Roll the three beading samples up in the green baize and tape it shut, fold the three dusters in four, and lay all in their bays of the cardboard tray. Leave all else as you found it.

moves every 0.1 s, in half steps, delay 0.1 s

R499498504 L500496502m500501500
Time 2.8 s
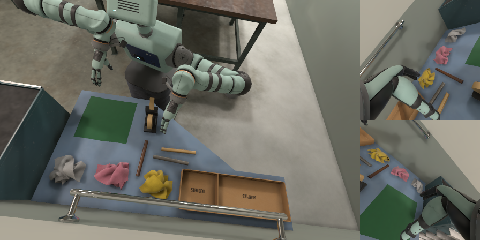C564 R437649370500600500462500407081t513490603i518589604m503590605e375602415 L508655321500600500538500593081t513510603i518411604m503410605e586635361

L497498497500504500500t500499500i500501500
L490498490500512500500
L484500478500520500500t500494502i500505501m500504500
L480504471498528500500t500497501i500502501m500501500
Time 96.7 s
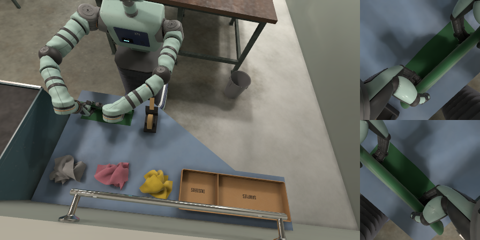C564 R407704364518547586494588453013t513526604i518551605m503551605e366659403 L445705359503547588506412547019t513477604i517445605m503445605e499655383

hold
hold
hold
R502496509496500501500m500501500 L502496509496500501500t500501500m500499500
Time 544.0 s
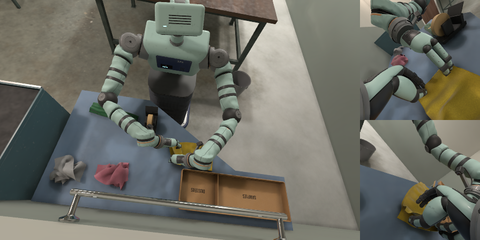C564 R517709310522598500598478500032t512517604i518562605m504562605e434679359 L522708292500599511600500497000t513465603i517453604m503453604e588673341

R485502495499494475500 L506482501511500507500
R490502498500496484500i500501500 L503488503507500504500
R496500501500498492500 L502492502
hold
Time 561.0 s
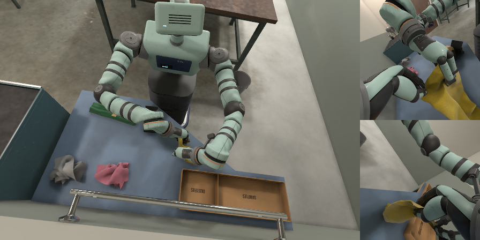C564 R524677307514598485599485495000t513536602i518547605m504548604e438657353 L523673292502598518600499492000t513465603i517453604m503454604e583653338

R457510507 L457512509
R466508505 L468508507
R478504505 L478502505
R491500504 L491500504
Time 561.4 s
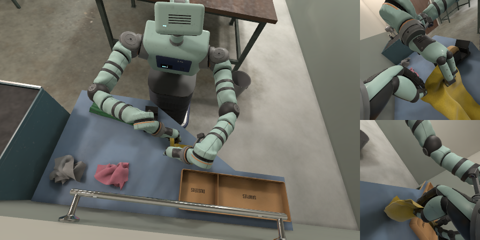C564 R515680308514598485599485495000t513536602i518547605m504548604e431660355 L514675293502598518600499492000t513465603i517453604m503454604e577654337

hold
hold
hold
R503492503 L503488503
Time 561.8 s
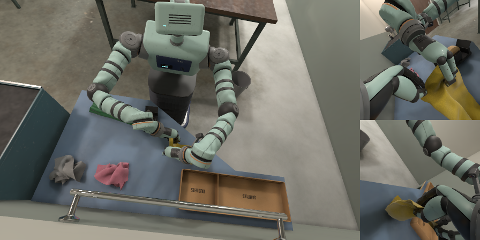C564 R515680308514598485599485495000t513536602i518547605m504548604e430660356 L514676293502598518600499492000t513465603i517453604m503454604e576654337

R510488502 L510478502
R518482500 L518470500
R525478499 L525466499
R527476500 L529462500
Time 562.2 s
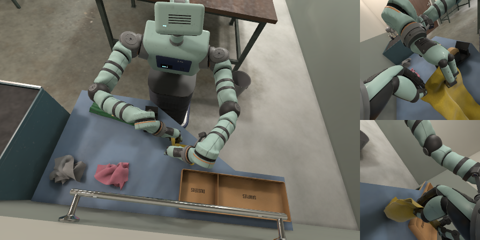C564 R517678308514598486599485495000t513536602i518547605m504548604e432659355 L516671292502598518600500492000t513465603i517453604m503454604e577652337

R529474500 L529462500
R533470501 L533460499
R537466498 L537458498
R541464499 L541458499
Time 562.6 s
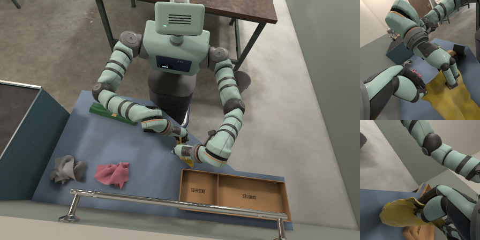C564 R524672307514598486599486495000t513536602i518547605m504548604e438655353 L523663291502598517600500492000t513465603i517453604m503454604e580647337

R545462500 L543458499
R543460499 L543460499
R539462499 L539460499
R533464497 L535464500
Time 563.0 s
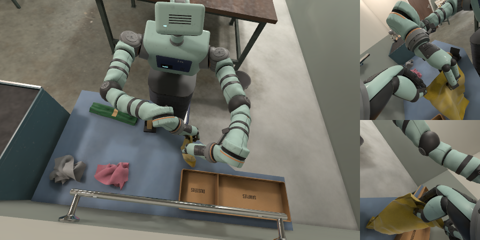C564 R534664306513598486599486495000t513536602i518547605m504548604e448648351 L533654290502598517600500492000t513464602i517455604m503454604e583642338

R529466498 L531466501
R522474501 L520474502
R512482503 L512482503
R503490503 L505490503
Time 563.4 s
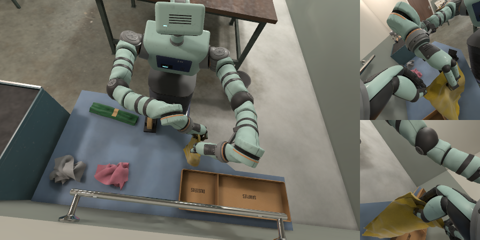C564 R540659305513598486599486495000t513536602i518547605m504548604e456643350 L539649289502598518600500492000t513464602i517455604m503454604e584636339

hold
hold
hold
hold
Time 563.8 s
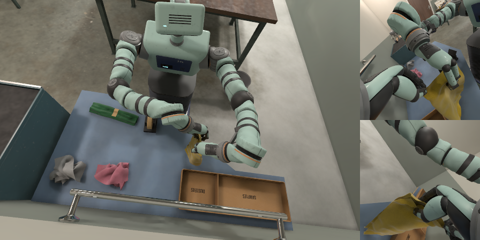C564 R541658305514598486599486495000t513536602i518547605m504548604e456643351 L540648289502598518600500492000t513464602i517455604m503454604e584635339

R497496503 L497496505
L496496507
R497496503
hold
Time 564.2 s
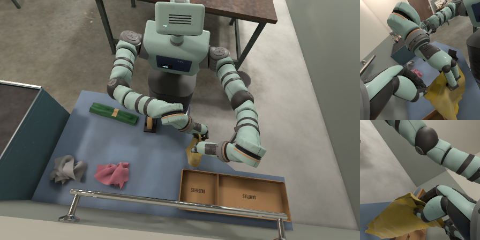C564 R541658305514598485599485495000t513536602i518547605m504548604e456643351 L540648290502598518600499492000t513464602i517455604m503454604e584635339

hold
hold
hold
hold
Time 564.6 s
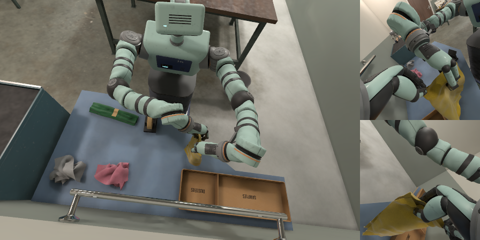C564 R541658305514598486599486495000t513536602i518547605m504548604e456643351 L540648290502598518600500492000t513464602i517455604m503454604e584635339

hold
hold
hold
hold
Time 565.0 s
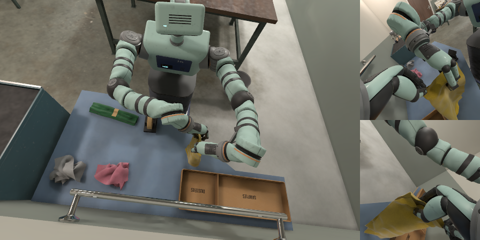C564 R541658305514598485599486495000t513536602i518547605m504548604e456643351 L540648290502598518600500492000t513464602i517455604m503454604e584635339

hold
hold
hold
hold
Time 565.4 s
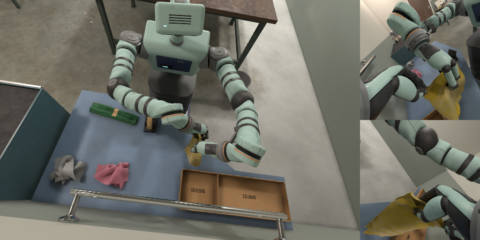C564 R541658305514598485599486495000t513536602i518547605m504548604e456643351 L540648290502598518600500492000t513464602i517455604m503454604e584635339

hold
hold
hold
hold
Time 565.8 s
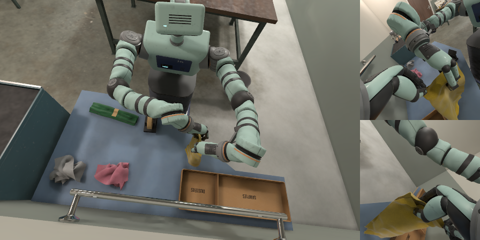C564 R541658305514598485599486495000t513536602i518547605m504548604e456643351 L540648290502598518600500492000t513464602i517455604m503454604e584635339

hold
R476496507 L476498507
R451496510 L451500510
R428498511 L429500513
R416498510 L417500514
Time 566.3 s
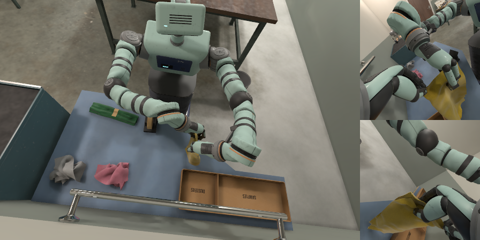C564 R536658306514598485599485495000t513536602i518547605m504548604e451644351 L535648290502598518600500492000t513464602i517455604m503454604e581636339

R416498510e432506511 L417502514
R422498511 L421504513
R428496513 L428504513
R430498511 L433504514
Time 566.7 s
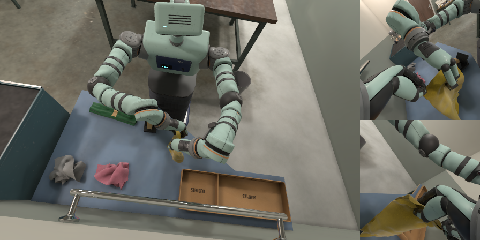C564 R518658308514598485599485495000t513536602i518547605m504548604e435646354 L516649292502598518600499492000t514463602i517456603m503454604e570636338

R430504509 L433506514
R432506509 L434508512
R443510508 L444510510
R457514507 L459514509
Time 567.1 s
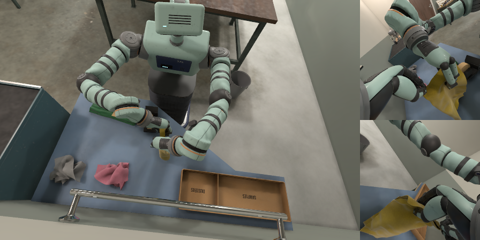C564 R502659310514598485599485495000t513536602i518547605m504548604e422648359 L501651294502598518600499492000t514463602i517456603m503454604e558634340

R482518506 L482518508
R502522502 L503522507
R512524501 L516524503
R516524500 L520524502
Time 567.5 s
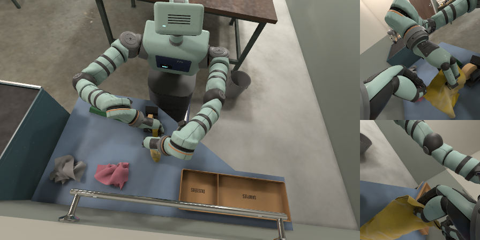C564 R496664311514598485599485495000t513536602i518547605m504548604e418652361 L495656295502598518600499492000t514463602i517456603m503454604e555637340

R525522499 L526522504
R533520499 L534520502
R539516499 L541518499
R544516497 L545516500
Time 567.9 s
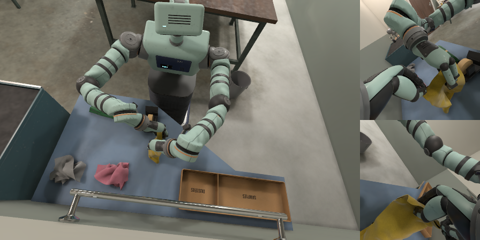C564 R501670310514598486599485495000t513536602i518547605m504548604e421655359 L500661294502598517600499492000t514463602i517456603m503454604e563643338

R544516497 L545516500
R541516499 L541518499
R539518499 L539518499
R537518498 L537518498
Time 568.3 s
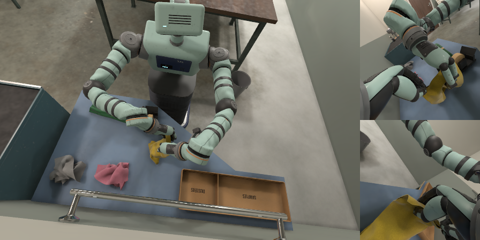C564 R511674309514598486599486495000t513536602i518547605m504548604e427657356 L510666293502598517600500492000t514463602i517456603m503454604e572648337

R537518500 L537518500
R535516500 L535516500
R527512498 L529512500
R518506500 L518508502
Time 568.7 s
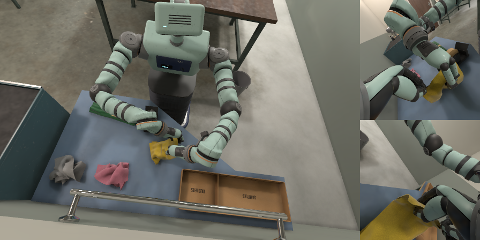C564 R519679308514598486599486495000t513536602i518547605m504548604e434659354 L518670292502598517600500492000t514463602i517456603m503454604e579652337

R508502502 L510502502
hold
R499496504
hold
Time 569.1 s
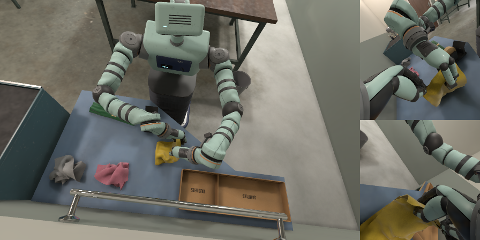C564 R522680307514598486599486495000t513536602i518547605m504548604e436660354 L521672292502598517600500492000t514463602i517456603m503454604e581653337

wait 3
R502496502 L500496502
hold
R500498502
hold
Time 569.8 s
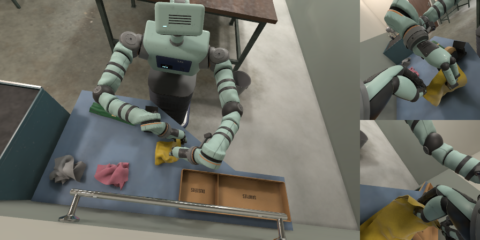C564 R522680307514598485599485495000t513536602i518547605m504548604e436660353 L521672292502598518600500492000t514463602i517456603m503454604e581653337

hold
hold
R508498502 L510498502
R518500502 L520500502
R527504500 L526504502
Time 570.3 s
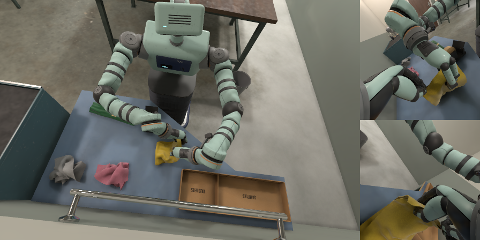C564 R523680307514598486599485495000t513536602i518547605m504548604e437660353 L522672292502598517600499492000t514463602i517456603m503454604e581653337

R531506499 L531508501
R531508499 L533508499
R531510501 L531510501
R531514501 L531512501
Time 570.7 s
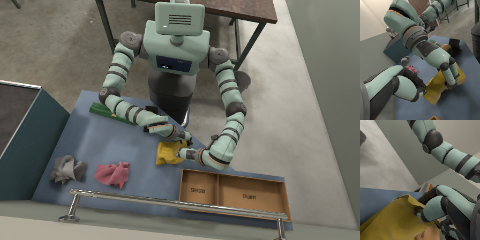C564 R530683306514598486599486495000t513536602i518547605m504548604e442660352 L529675291502598517600500492000t514463602i517456603m503454604e586655338

R531516501 L531516501
R528518502 L529518500
R524520501 L526520502
R516522502 L518522504
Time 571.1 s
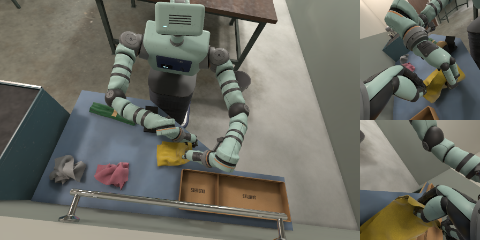C564 R537687306514598486599486495000t513536602i518547605m504548604e448662351 L536679290502598517600500492000t514463602i517456603m503454604e590657339

R510522502 L510522502
R503522503 L503522503
R502522502 L500522502
R500516502 L500518502
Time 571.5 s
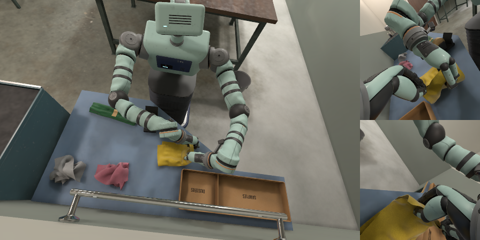C564 R539693306514598486599486495000t513536602i518547605m504548604e451665352 L538685290502598518600500492000t514463602i517456603m503454604e593661340

R499510504 L499510504
R499504504 L499502504
hold
hold
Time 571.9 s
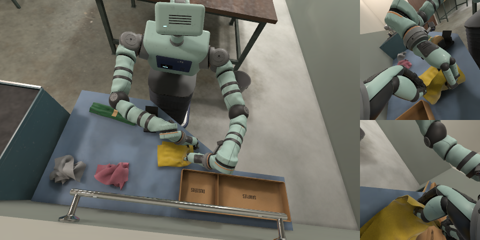C564 R539696306514598486599486495000t513536602i518547605m504548604e451668352 L538687290502598518600500492000t514463602i517456603m503454604e593663340

hold
R489500502498500498500 L491502504
R481504502499498496500 L481508504500500498500
R473510502499498494500 L470514504499500496500
R469516503500498492500 L464518504499500494500
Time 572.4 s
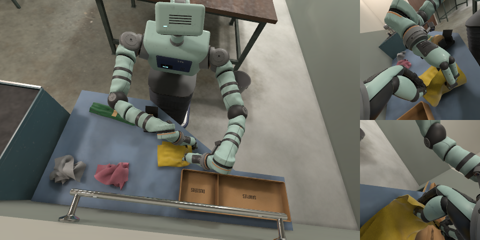C564 R537697306516598485599483496000t513536602i518547605m504548604e449669353 L536689290503598518600499492000t514463602i517456603m503454604e592663340

R467516503500498490500 L462520504499500494500
R467516503501498488500 L462522504499500494500
R469518503502498490500 L462526504499500494500
R470520504502498490500 L464528504501500494500
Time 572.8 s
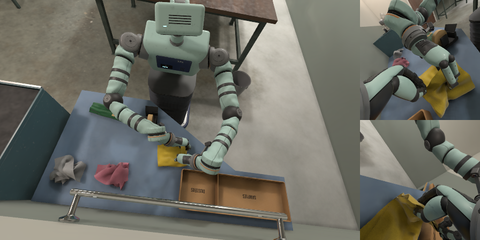C564 R530701306524596486597475498000t513536602i518548605m504548604e442676355 L528695291508598518599494492000t513463602i517455604m503454604e585665339

R470520504502498490500 L466528505501500494500
R471516502500498490500 L464526504499500494500
R473516502500498490500 L464526504499500494500
R473516502502498490500 L466526507500500492500
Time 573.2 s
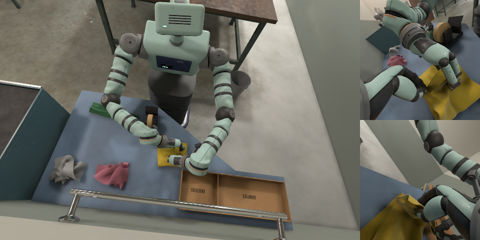C564 R524706306532594487595468499000t513536602i518548605m504548604e437682359 L520702291513597519599489492000t513463602i517455604m503454604e578667338

R475516503502496490500 L466524505500500492500
R475514503502496490500 L467522503499500494500
R477512503502498490500 L468520505501500494500
R477510503500500492500 L472516506499498496500
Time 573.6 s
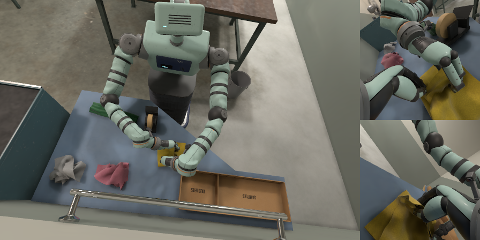C564 R518710306539591489592461500000t513536602i518548605m504548604e434687363 L512708291518596520598483491000t514463602i517455604m503454604e568667339

R477508503500498492500 L474514506498498498500
R479506503499498494500 L474514505499500496500
R481508504501498494500 L474514505
R481504502501498494500 L478510505498500498500
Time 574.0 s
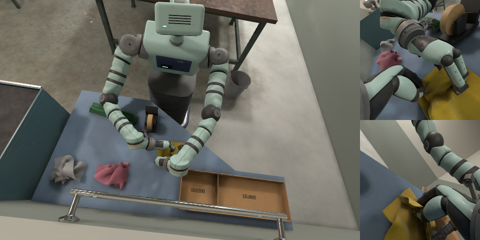C564 R513712306544589490589455502000t513536602i518548605m504548604e431691366 L506712291521596520598480492000t514463602i517455604m503454604e560667339

R487504503499500496500 L484506507
R493500503498500498500 L490502506498500498500
R498498502
hold
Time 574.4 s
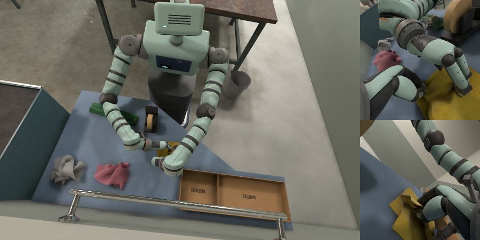C564 R511713306547587490588453502000t513536602i518548605m504548604e430693368 L502714291523595519597478492000t514463602i517456603m503454604e553665341

hold
hold
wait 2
L504496509
hold
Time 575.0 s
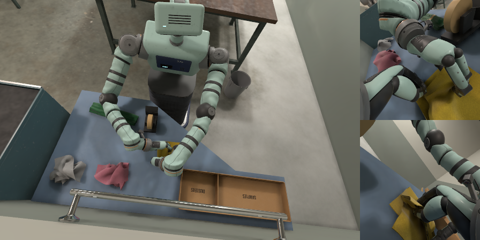C564 R511714306547588490588453502000t513536602i518548605m504548604e430693368 L502714292523595519597478492000t514463602i517456603m503454604e553665341

L505496507
R502496502
hold
L501496504500500502500
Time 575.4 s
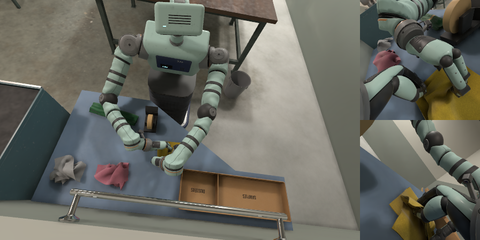C564 R511713306547588490588453502000t513536602i518548605m504548604e430693368 L503714292523595519597478492000t514463602i517456603m503454604e555666340

L497498503496500507500
R499496504 L493498505493498511500
R497496503 L489498502493496515500
R497496503t501505499e498494498 L490496500492496517500t500497499
